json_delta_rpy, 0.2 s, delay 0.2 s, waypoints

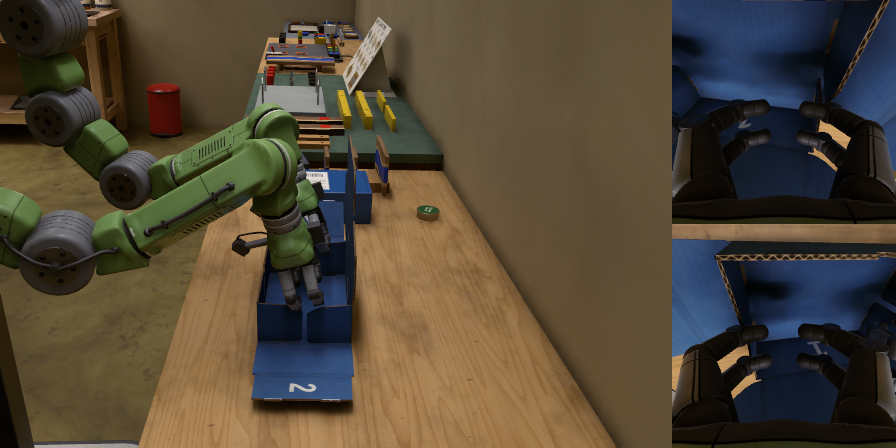R 550 -92 74, 28 18 -94, -1 98 18, 29, tips 18 -23 131, 18 22 131, -18 22 131, -18 -22 131. L 573 53 67, 35 -19 -92, 8 98 -17, 29, tips 18 22 130, 18 -22 131, -18 -22 131, -18 22 131. Base. Camera 516 -962 603, 8 90 -42, 100 -7 4

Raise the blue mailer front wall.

{"right": {"position": {"x": 1.3, "y": 0.8, "z": -4.5}, "rotation": {"roll": 0.0, "pitch": 0.3, "yaw": -0.1}, "thumb": {"thumb_x": 0.1, "thumb_y": -0.7, "thumb_z": 0.7}, "index": {"index_x": 0.0, "index_y": 0.1, "index_z": -0.1}, "middle": {"middle_x": 0.0, "middle_y": 0.1, "middle_z": -0.1}, "ring": {"ring_x": 0.0, "ring_y": -0.1, "ring_z": -0.1}}, "left": {"position": {"x": 0.7, "y": 0.4, "z": -5.2}, "rotation": {"roll": -0.5, "pitch": 0.5, "yaw": -0.1}, "thumb": {"thumb_x": 1.0, "thumb_y": 0.0, "thumb_z": 1.0}, "index": {"index_x": 0.0, "index_y": 0.2, "index_z": -0.4}, "middle": {"middle_x": 0.0, "middle_y": -0.2, "middle_z": 0.1}, "ring": {"ring_x": 0.0, "ring_y": 3.1, "ring_z": 1.7}}, "base": {"forward": 0.1, "left": -0.4, "turn_left": 0.0}}
